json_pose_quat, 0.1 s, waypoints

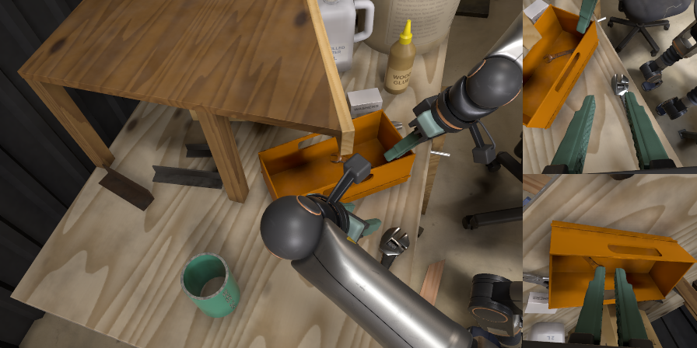R 502 -127 164, 45 -2 -89, 61 73 30, 11. L 534 59 233, -27 -56 -79, -92 38 5, 36. Camera 519 357 797, 28 -49 -83, -94 -33 -12
{"right": {"position": [0.502, -0.127, 0.164], "rotation": [0.219, 0.358, 0.904, 0.078], "gripper": 0.011}, "left": {"position": [0.534, 0.059, 0.233], "rotation": [0.283, 0.534, -0.780, 0.162], "gripper": 0.036}}

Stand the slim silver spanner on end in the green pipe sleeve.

{"right": {"position": [0.522, -0.153, 0.154], "rotation": [0.191, 0.338, 0.919, 0.062], "gripper": 0.017}, "left": {"position": [0.534, 0.060, 0.233], "rotation": [0.282, 0.534, -0.780, 0.164]}}
